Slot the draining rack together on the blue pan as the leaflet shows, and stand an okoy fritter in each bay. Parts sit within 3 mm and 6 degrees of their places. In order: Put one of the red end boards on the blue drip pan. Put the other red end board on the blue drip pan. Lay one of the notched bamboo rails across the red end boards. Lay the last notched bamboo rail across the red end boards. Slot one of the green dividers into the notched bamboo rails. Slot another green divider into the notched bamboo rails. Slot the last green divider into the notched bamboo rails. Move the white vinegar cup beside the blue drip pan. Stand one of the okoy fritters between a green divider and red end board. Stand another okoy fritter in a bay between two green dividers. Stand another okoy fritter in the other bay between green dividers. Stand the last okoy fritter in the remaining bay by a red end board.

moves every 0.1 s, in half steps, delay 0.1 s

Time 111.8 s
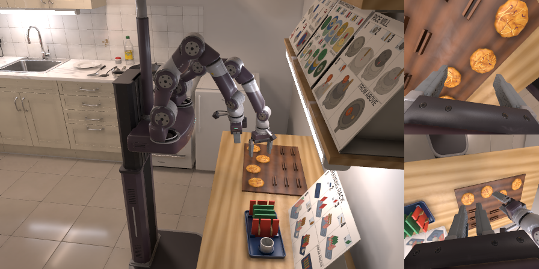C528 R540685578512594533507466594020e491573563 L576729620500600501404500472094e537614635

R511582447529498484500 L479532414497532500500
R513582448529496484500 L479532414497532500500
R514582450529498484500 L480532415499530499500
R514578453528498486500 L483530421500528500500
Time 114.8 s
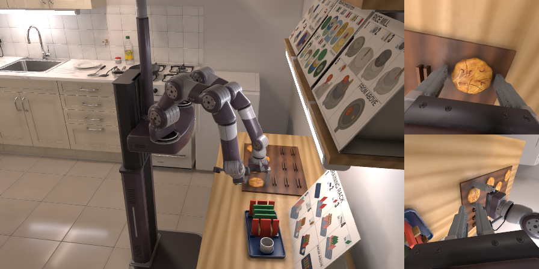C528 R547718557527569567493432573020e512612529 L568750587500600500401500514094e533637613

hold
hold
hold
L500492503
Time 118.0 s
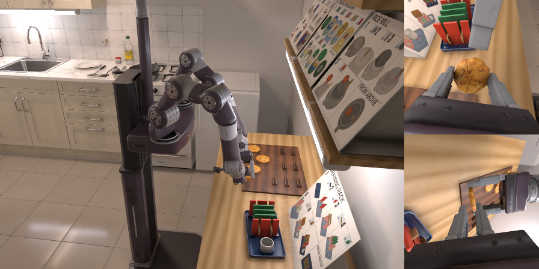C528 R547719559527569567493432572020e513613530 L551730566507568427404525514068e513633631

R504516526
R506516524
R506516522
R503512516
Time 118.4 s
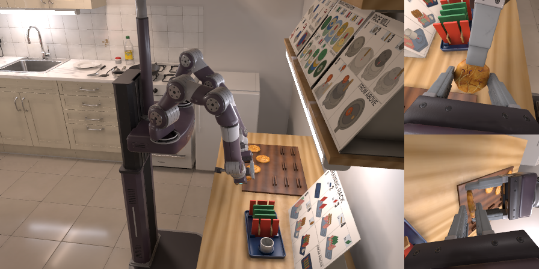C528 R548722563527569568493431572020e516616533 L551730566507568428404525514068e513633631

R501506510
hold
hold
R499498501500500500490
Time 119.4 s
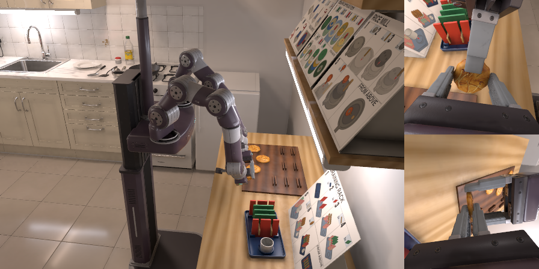C528 R549724565527569567493432573012e517618534 L551730566507569428404525514070e513633631

hold
hold
L497498503
hold
hold
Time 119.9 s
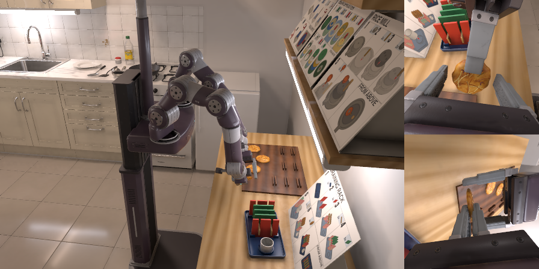C528 R549724565527569567493431573011e517618534 L551730566508569428404525514094e513633631

L498498504
R496494498e499500501 L501496513e508492503
R493488490 L503492527
R494480476496500501500 L505488547503500500500
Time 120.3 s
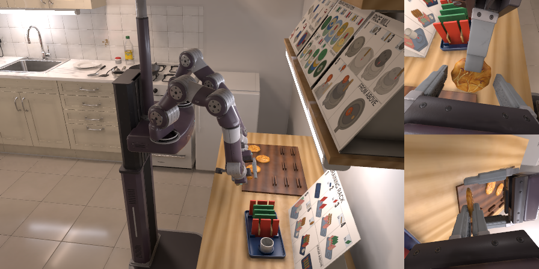C528 R549724565527569568493431572011e516618534 L551729567507569428404525514094e514632631

R498474462491500502500 L508488563506500500500
R507470445484500506500 L514498569515498502500
R515472430477500510500 L518510567522496504500
R521474422471500513500 L521518562529496506500
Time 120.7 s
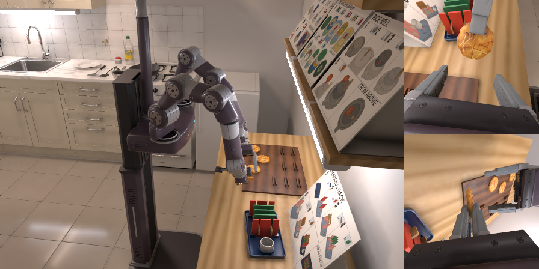C528 R549719556526573563495436577011e514612531 L553728580507573432404523514094e516627636

R524474419468500513500 L522524561535496506500
R524472416468500513500 L522526561537496505500
R521472416468502513500 L524524562537496505500
R523476418468502513500 L524522562537496505500
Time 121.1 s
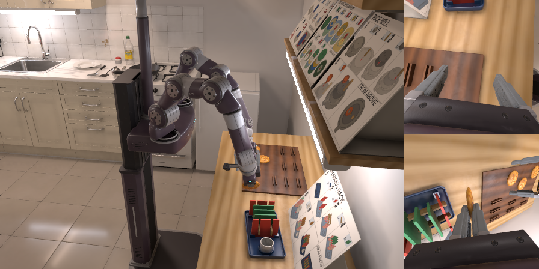C528 R554714538518587545500454589011e513604530 L559733593506587450403516516094e522623636

R524480416465500512500 L521522562537494505500
R524486416465500512500 L522524563537494505500
R524488416468500513500 L524522562537496505500
R521490419468500513500 L521520559534496505500
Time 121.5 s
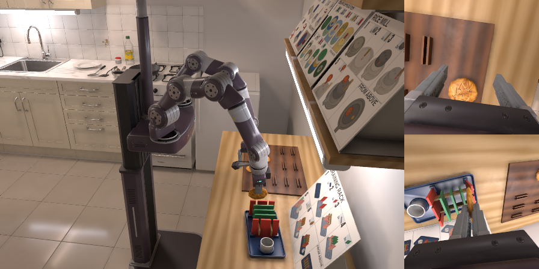C528 R558710522510596526503474596011e514602530 L563737604504596472402509516094e532620633

R519490426470500511500 L518518556532496503500
R516492446477500507500 L513514545525496501500
R509494465484502506500 L511508530517498501500
R502496485 L505502517
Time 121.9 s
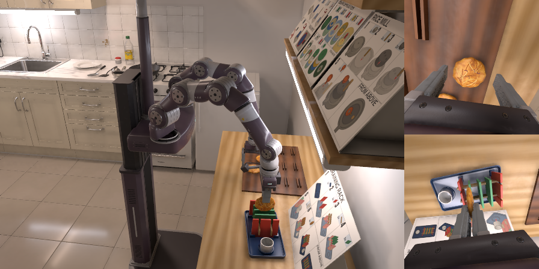C528 R563709504501600504505496600011e517605528 L568742617500600496401501515094e539621631

L501500507504498499500
hold
hold
R498500504499498499500 L499500501
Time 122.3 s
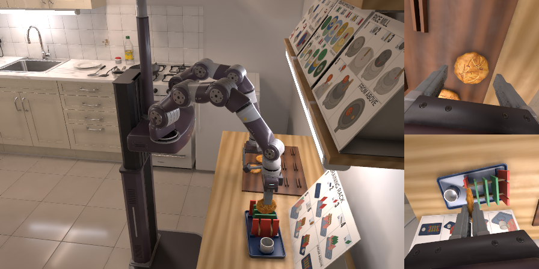C528 R564708502499600501505499600011e518606528 L569743619500600500401500514094e539622630

R500506506 L499502501
R498514507 L499506501
R501524507501498499500 L499508501
R500534506 L499512501
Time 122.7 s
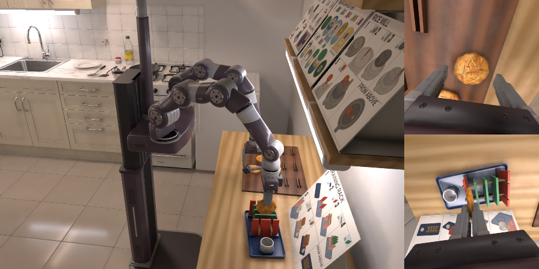C528 R564710502500600500505500600011e518607528 L569744619500600500401500514094e540623630

R497538503 L499514499
R499538501 L499516499500502500500
R499534501 L500514500
R497528503 L499514501
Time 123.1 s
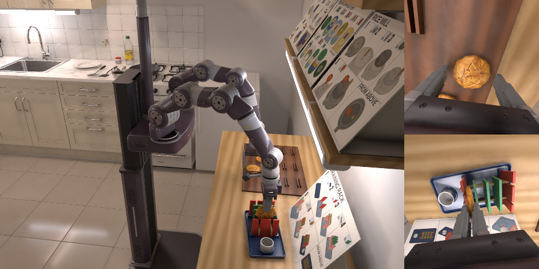C528 R564719502500600501504499600011e521613527 L569747618500600501401500514094e540626630

R497520503 L499510501
R498510504 L499506501
R499504501
R499500501 L499500501
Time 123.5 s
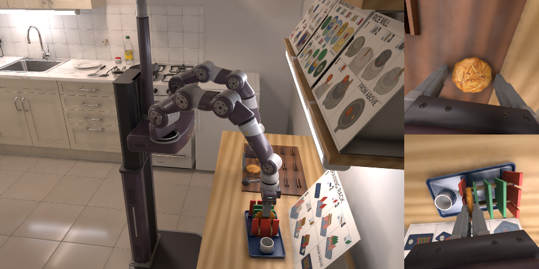C528 R564724503500600501504499600011e522616526 L569750618500600501401500515094e541629629

hold
hold
R497498503499500499505 L497498503500500500474
hold
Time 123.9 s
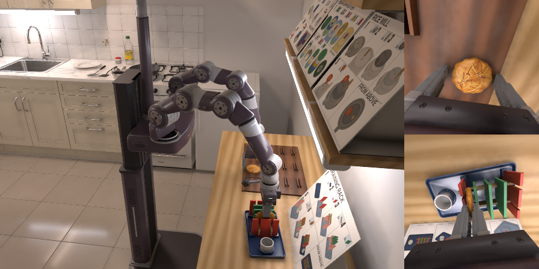C528 R564725503500600501504499600011e522617526 L569750618500600501401500515094e541629629

hold
hold
R499496501
R499488501 L499492501
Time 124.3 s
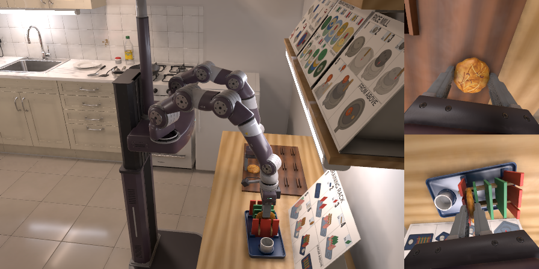C528 R564725503501600500504500600016e522616526 L569750618500600501401500515069e541629629

R500478503 L499484501
R497464506 L497470500497500500500
R495454510503500500505 L496462496494500500500
R490458525509500498500 L490462480490502498500
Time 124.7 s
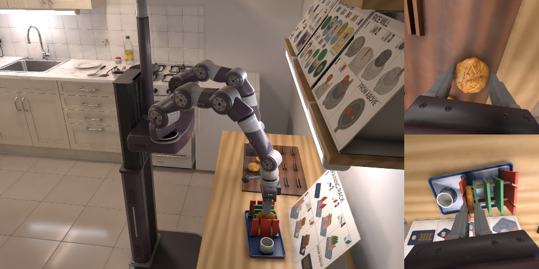C528 R564719503501600501504499600018e521613527 L569745617500600499401500515068e540626630

R485470543516500494500 L484468461482502498500
R478488565525500491500 L478476439473504497500
R472500582532500487500 L474480426466504495500
R470506589535500488500 L473480422462504494500
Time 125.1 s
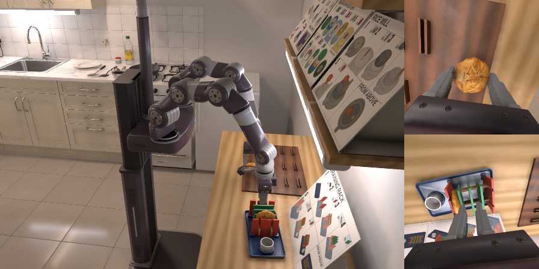C528 R561714514506599515503485599021e517606529 L565739607502599484401505516068e537619629

R469506590536500486500 L473480419462506494500
R469504590536500486500 L472480418461506495500
R469504590536500486500 L470480419461504495500
R470504592536498486500 L471478421461504492500
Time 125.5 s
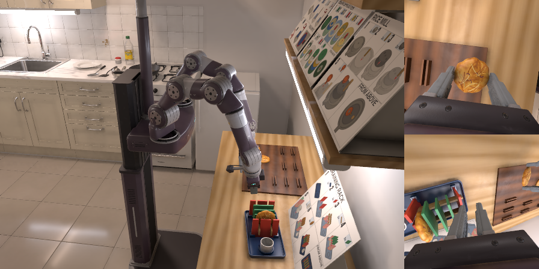C528 R554716533516591539501460592021e514604530 L559736590505591458402513517068e527621630

R470504589536498486500 L471478421461506492500
R470502586535500488500 L471478423462506494500
R472502579532500487500 L474478432465504497500
R479500560523500490500 L480482451473502497500
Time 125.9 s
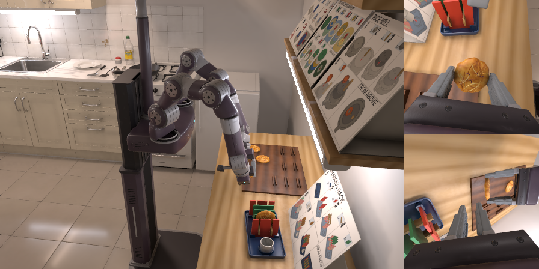C528 R548717552524576560495439579021e512608530 L553732573507576436404522515068e518627630

R485500537516500494500 L487488468482502498500
R492500521 L494492484490502498500
R497500508504500499500
R497498503
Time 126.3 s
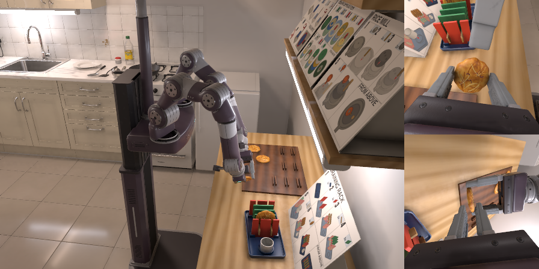C528 R546717559527569567493432573021e512611531 L551730566507569428404525514068e516631629

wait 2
L497498503
R498500504
R501504507
R504510510
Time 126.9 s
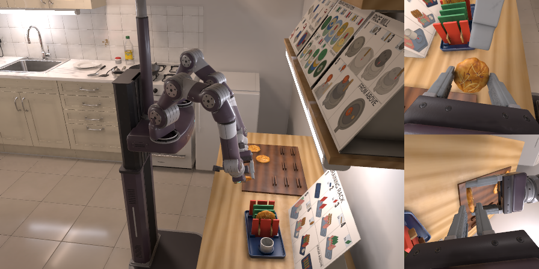C528 R546717559527568568493431572021e512612530 L551730566507569428404525514068e515631629

R506516516
R506520522
R506520524
R506518522
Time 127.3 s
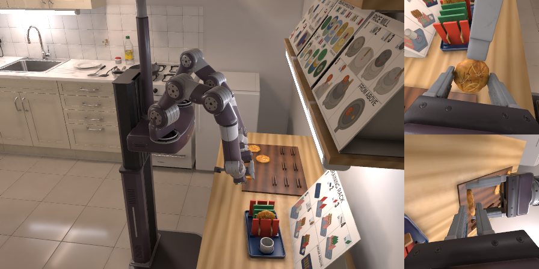C528 R548721562527568568493431572021e514615532 L551730566507569428404525514068e516631629

R505512517
R501506510
hold
R499498501
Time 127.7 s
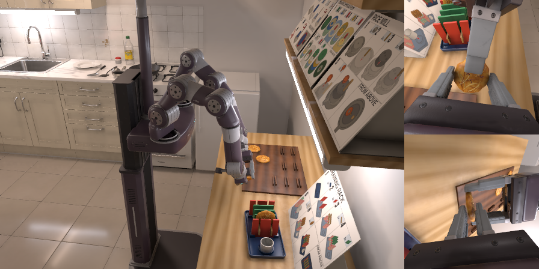C528 R549724565527568568493431572021e516618534 L551730566507569428404525514068e515631629

R499498501500500500489
hold
hold
hold
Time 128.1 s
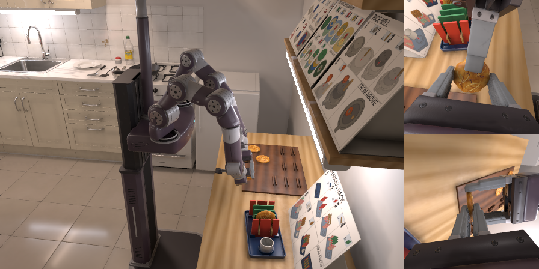C528 R549724565527568568493431572011e516618534 L551730566507569428404525514070e515631629

L499498501500500500524
hold
hold
hold
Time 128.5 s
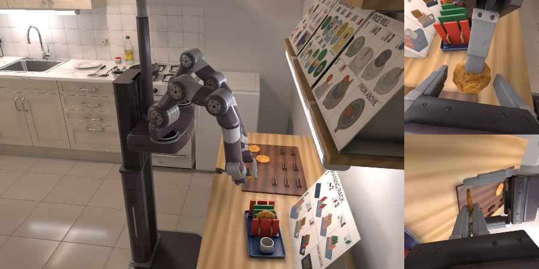C528 R549724565527568568493431572011e516618534 L551730566507569428404525514094e515631629

R499496501 L498498504
R497492497 L499494514
R495488491 L501492528
R494480478496500501500 L507488550
R498472464491500502500 L512490570506500500500
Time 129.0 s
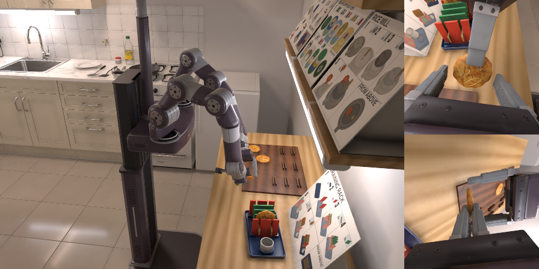C528 R549723564527568568493431572010e516617533 L551729569507569428404525514094e516629631

R507470451484500506500 L523498582515498502500
R516472440475500509500e494478500 L535510590522496504500e540472523
R522474435470500511500e491482505 L542520594529496506500e547476519
R525474429468502513500 L545524597535496506500
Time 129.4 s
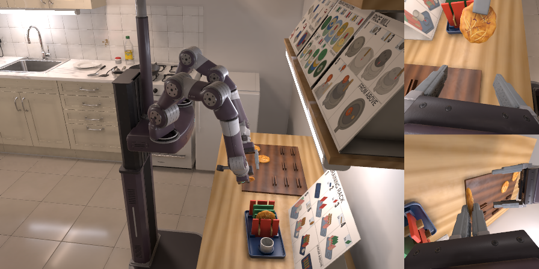C528 R550717553524577560495440580010e512609532 L557729586507575435404522515094e521624638

R525472429468502513500 L546526599537496505500
R525472429468500513500 L546524599537496505500
R523474428467500511500 L547524600537494505500
R523478428467500511500 L547522600537494505500
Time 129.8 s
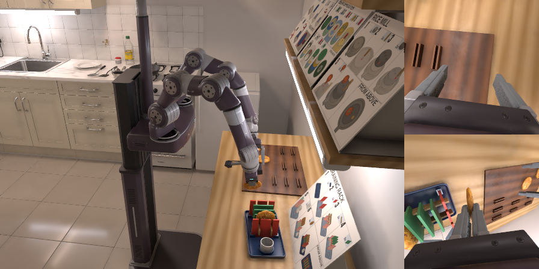C528 R555713540517589543500456590010e512603533 L566733604505588453403515517094e531621642

R525484429468500513500 L547522600538494506500
R525490429468500513500 L547522600538496506500
R523494430468502513500 L545520597535496503500
R520494436470502511500 L541518590534496502500
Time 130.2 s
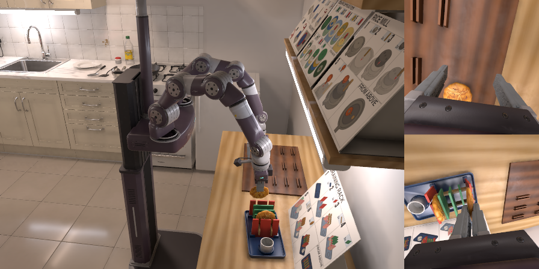C528 R560709522507598519503481598010e515601533 L578739628501598480401505516094e541622646

R515494451477500507500 L532512568527496500500
R509496468484500503500 L519506545518496500500
R502498485491500502500 L509502522510498499500
L501500507
